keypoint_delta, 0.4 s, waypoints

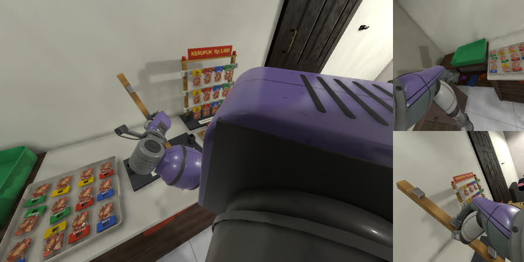R -179 298 422, -59 42 69, 64 -28 72, 15, tips 16 32 124, 22 62 125, 5 61 125, -12 58 122. L -373 135 -294, 0 100 0, 91 0 -41, 96, tips 15 12 123, 21 -106 124, 4 -106 125, -13 -107 122. Base. Head -66 40. Camera 1275, 0 64 77, 100 0 0

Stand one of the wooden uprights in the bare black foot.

R390527412504396541492411515t500527489i499484494m499494497r500495498 L500500500500500500500500500 B500500500 E501500
